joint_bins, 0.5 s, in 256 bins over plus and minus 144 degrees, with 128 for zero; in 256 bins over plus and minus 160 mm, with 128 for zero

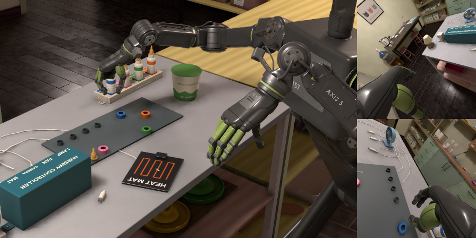R joints 24 67 -12 99 48 -76 37, 493 -490 977, 0 0 -100, 91 -41 0, 27, tips 15 26 124, 24 68 125, 6 68 125, -10 40 66, -22 39 59. L joints 92 57 -57 110 74 -98 46, 483 267 1186, 0 0 -100, -100 0 0, 96, tips 15 12 123, 21 -106 124, 4 -106 125, -13 -107 122, -28 -104 102. Torso joints 448. Base. Camera 1067 1164 1840, -39 -78 -48, -90 43 4

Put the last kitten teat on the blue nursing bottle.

140 114 117 125 118 123 129 72 128 128 128 128 128 128 128 128 128 128 128 128 128 128 128 128 128 128 128 128 128 128 255 128 128 128 128 128 128 128 128 128 128 128 128 128 128 128 128 128 128 128
